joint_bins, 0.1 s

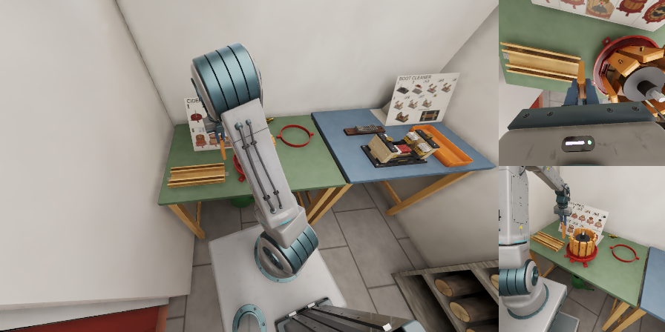R joints -24 29 -21 100 13 53 -6, 569 74 223, 1 0 -100, 7 -100 0, 13. Torso joints 560. Base. Camera -6 126 763, 57 -19 -80, -32 -95 0

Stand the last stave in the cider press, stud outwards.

133 126 124 131 129 129 133 0 128 128 128 128
